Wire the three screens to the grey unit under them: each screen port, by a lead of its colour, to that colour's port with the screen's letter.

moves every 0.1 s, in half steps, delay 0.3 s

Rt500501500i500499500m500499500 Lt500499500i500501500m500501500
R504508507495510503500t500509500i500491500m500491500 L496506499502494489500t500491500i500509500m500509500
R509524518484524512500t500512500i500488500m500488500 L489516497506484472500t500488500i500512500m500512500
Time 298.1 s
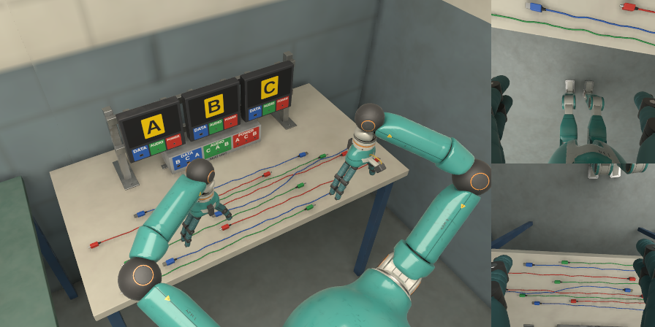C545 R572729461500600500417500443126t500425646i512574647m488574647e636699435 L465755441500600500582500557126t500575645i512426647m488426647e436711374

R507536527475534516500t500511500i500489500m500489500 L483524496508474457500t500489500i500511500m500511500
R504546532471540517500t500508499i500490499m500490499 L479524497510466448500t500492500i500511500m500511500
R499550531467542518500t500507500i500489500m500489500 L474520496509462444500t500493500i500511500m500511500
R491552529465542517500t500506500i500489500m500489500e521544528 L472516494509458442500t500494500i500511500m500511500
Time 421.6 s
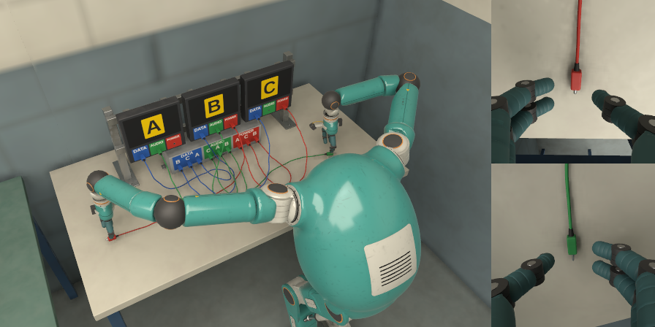C545 R580804582510599503487498599040t500471646i512528647m488528647e648738594 L373804477490599497544501410040t500529646i512472647m488472647e442736440

R502540500500498498500t500506500i500495500m500495500 L506538499t500495500i500505500m500505500
R500534500t500506500i500495500m500495500 L504534499502498501500t500495500i500505500m500505500
R500526500t500506500i500495500m500495500 L502524500t500495500i500505500m500505500
R500518500t500506500i500495500m500495500 L500516498t500495500i500505500m500505500
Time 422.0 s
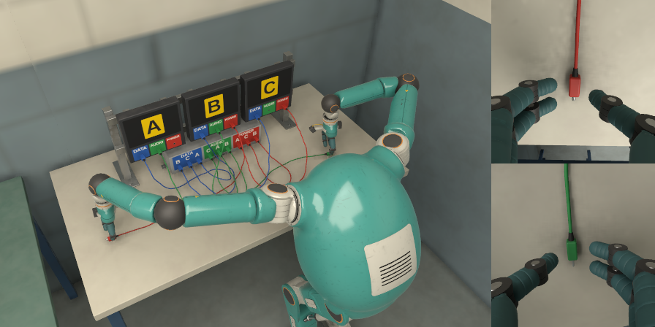C545 R580808582510599503487498599031t500476646i512524647m488525647e647740594 L374808477490599496544501410032t500525645i512476647m488476647e442736440

R500510500t500506500i500495500m500495500 Lt500495500i500505500m500505500
Rt500506500i500495500m500495500 L500502502t500495500i500505500m500505500
R500502498498500500500t500506500i500495500m500495500 Lt500495500i500505500m500505500
Rt500506500i500495500m500495500 L500502500t500495500i500505500m500505500
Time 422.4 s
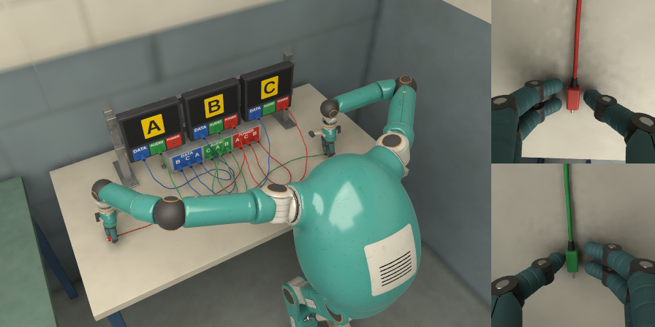C545 R580813582511599503486498599019t500483646i512519647m488519647e646743595 L374813477489599497545503411021t500519645i512481646m488481647e441737439

Rt500504500i500495500m500495500 Lt500495500i500505500m500505500
R501502498t500504498i500498499m500498499 Lt500500499i500505500m500501500
Rt500509495i500493497m500493497 Lt500496498i500503499m500503499
Rt500514492i500489495m500489495 Lt500490496i500507497m500507497
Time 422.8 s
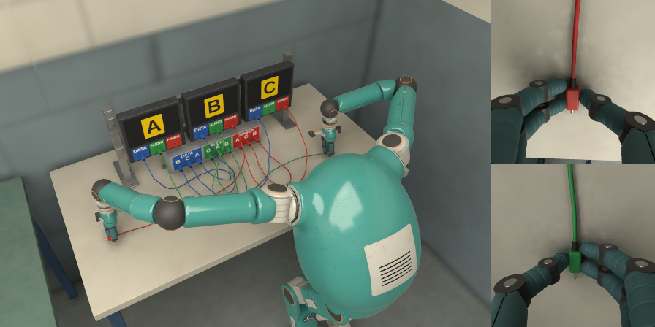C545 R580813582510599503486498599010t500488646i512516647m488515647e647743595 L374813477489599498545503411012t500514646i512485647m488486647e441737440

R500498500500498500500t500518491i500486495m500486494 L501500498498502499500t500484493i500511495m500512495
R496482499500488500500t500520490i500484494m500484493e496486499 L504482501498508500500t500480490i500515493m500516493e500498502
R491464498500476500500t500517492i500486495m500486494e491480498 L510460506500516500500t500480490i500516493
R487456497500464500500t500513494i500488496m500488496e489478498 L522442513500526500500t500483492i500514494m500514494
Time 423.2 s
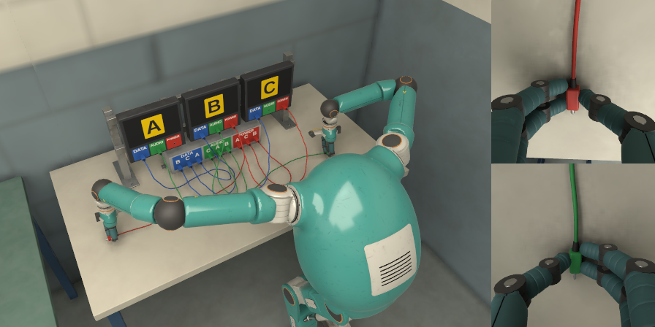C545 R580814582510599503486499599008t500490645i512515646m488514647e647743595 L374813477490599498545503411010t500513645i512486646m488487647e441737440

R483454498500456498500 L534434521498534500500t500486494i500511496m500511495
R477452497500452498500 L547438532498540500500
R468450497500452500500m500488495 L559448541500540500500
R462452497500452500500 L567460548500538500500t500486494
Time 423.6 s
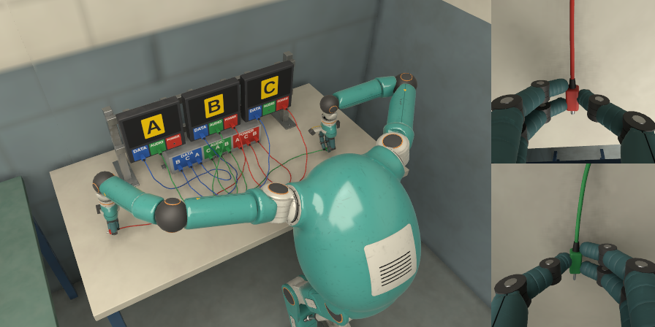C545 R578806581510599505465498594007t500490645i512515646m488514647e646739595 L378803479489599498531502405008t500512645i512487646m488487646e443735437

R458454496502452500500 L570468551498538500500
R453460495502454500500 L570472553498540500500
R450466496500454500500 L570472553500540500500
R448468496500452498500e450486504 L570472551500538498500
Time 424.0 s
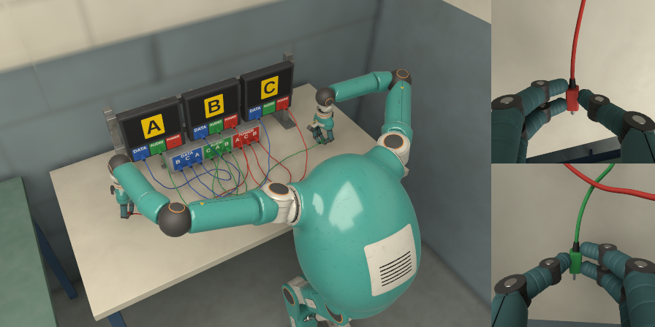C545 R571795581508599509434499575007t500490645i512515647m488514646e640735596 L391793489488599501501501400009t500512645i512487646m488487646e446733431

R447466494500452500500e451486502 L570472551500538498500
R448468496500452500500e455488501 L570474553500538500500
R448470498500452500500 L572474552500538500500
R445470503500452500500 L573472554500538498500
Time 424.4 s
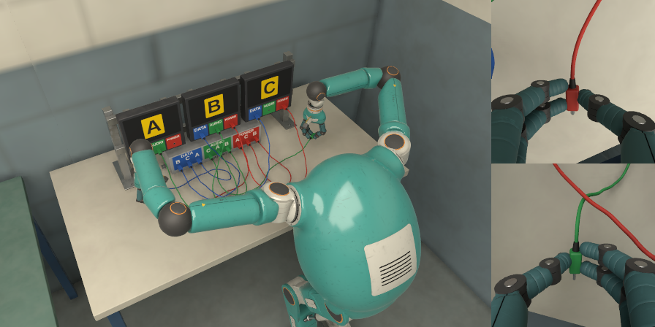C545 R559787580505599512411499546007t500490645i512515647m488514646e629733597 L407786500488599504471500404009t500512645i512487646m488487646e446732431

R445474509500452500500 L568474553498540499500
R446476515502452500500 L562474561500540500500
R447478519502452500500t500514493 L556476569500538500500
R446482525500452502500 L540482579500538500500
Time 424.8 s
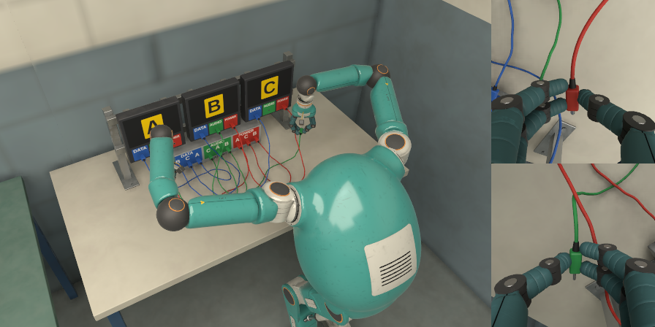C545 R547780580501599513401499511007t500490645i512515647m488514646e619731597 L423780512490599506444500417009t500512645i512487646m488487646e445731435

R450488533500452502500 L521488586500538500500
R457494535500452500500e477502497 L506492583500538500500e490494577
R463496536502454500500 L493498574500534500500e494496569
R465498535502470500500 L489500558500522500500
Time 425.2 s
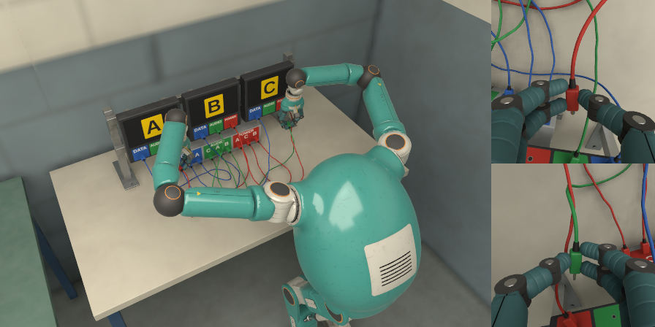C545 R536776585496599513403500475007t500490645i512515647m488514646e610731597 L433776528491599509422499437009t500512645i512487646m488487646e441731447

R469502534500486500500 L488504542
R482502521 L491500523
R496502507 L498500507
hold
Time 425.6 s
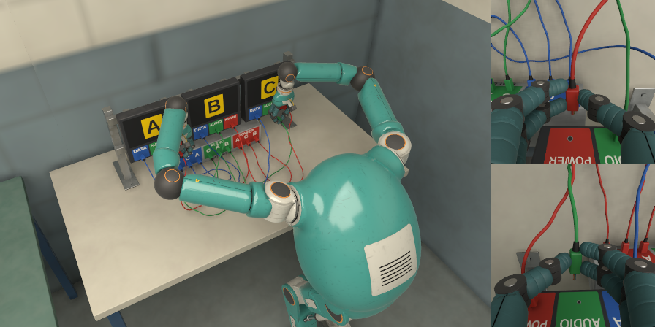C545 R527775593494599512414501450007t500490645i512515647m488514646e604732596 L432775543494599510411499455009t500512645i512487646m488487646e439731463

hold
hold
R495498512498496500500 L492500510500502500500
R489498521498492499500 L487500522501504498500
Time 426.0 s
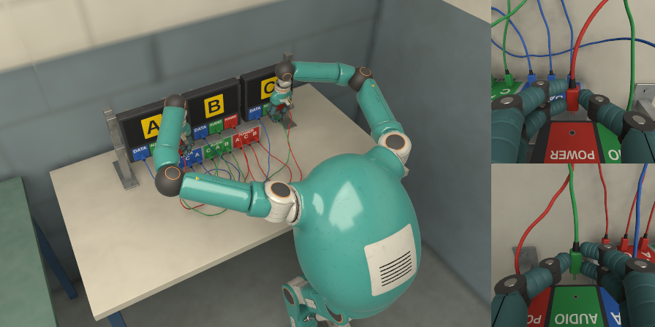C545 R526776595493599512414500449007t500490645i512515647m488514646e603733596 L432775545493599510411499455009t500512645i512487646m488487646e439732466

R486500526498494499500 L484500527
R486500526 L486500526
R489500521 L489500521
R492500516 L492500516
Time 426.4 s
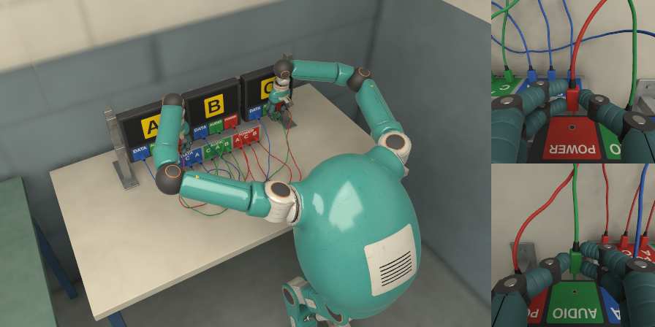C545 R524776598494599510416500446007t500490645i512515647m488514646e602733596 L430775548495599511410500456009t500512645i512487646m488487646e439732468

R493500514 L493500514
R495500512 L495502514
R496500509
L497500505t500485493i500514494m500513495
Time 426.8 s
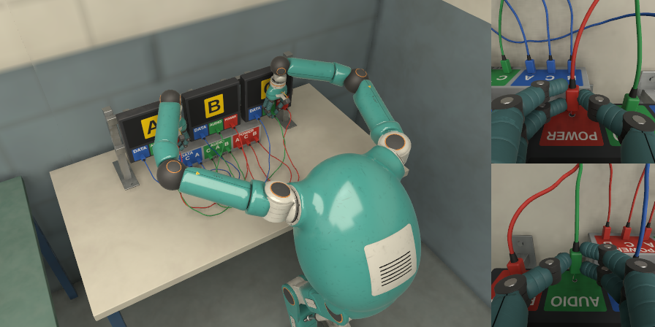C545 R522776602494599510416500445007t500490645i512515647m488514646e599734595 L427775552495599511410500456009t500512645i512487646m488487646e439733473

Rt500516492i500487495m500487495 Lt500483492i500515493m500515494
Rt500518491i500485494m500485494 Lt500481490i500517492m500516493
Rt500524486i500481491m500481491 L497500505t500477488i500519491m500519492
R497500511t500532478i500473486m500473486 L494502510t500468480i500526486m500526487
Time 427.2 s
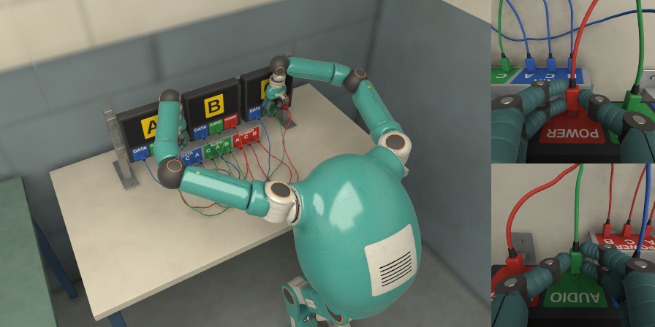C545 R521776603494599510416500445007t500490645i512515647m488514647e598734595 L427775553495599510410500456008t500512645i512487646m488487646e439733475

R494502518t500533477i500472486m500472485 L492502516t500468479i500527486m500527486
R491504523 L491504521t500468479i500528485
R492504525t500532478 L489504523m500528485
R490504527 L490506525502500501500t500468479i500527486
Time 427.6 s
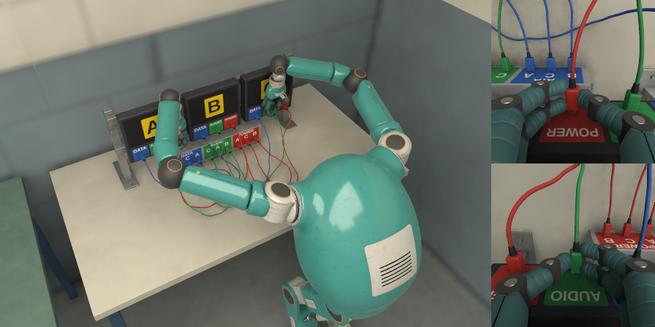C545 R521775604494599510416500445006t500491644i512515646m488514646e598734595 L427775553495599510410500456007t500511645i512487646m488487646e439733475

R492504525 L490506525
R493504522
hold
hold
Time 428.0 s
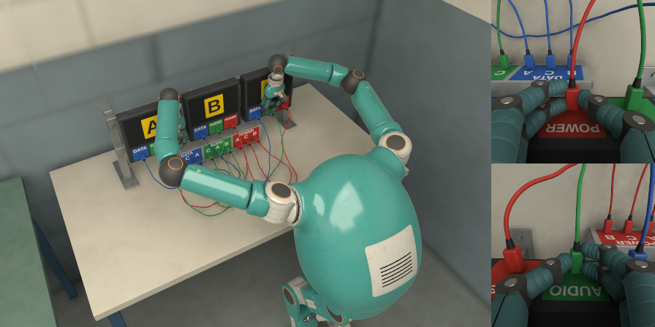C545 R520776605494599509417500445006t500492644i512515646m488514646e596735595 L426775555495599510410500456007t500511644i512487646m488487646e440733478

R495502514t500518491i500485494m500485494 L495504514t500482491i500515494m500515494
R498500507t500499500i500499500m500499500 L497502505t500499500i500501500m500501500
R497498503t500499500i500501500m500501500 L497500503t500501500i500499500m500499500
R500496500t500497500i500502500m500502500 L498496500t500502500i500497500m500497500
R508482490t500497500i500503500m500503500e508482498 L502484493t500503499i500497499m500497499
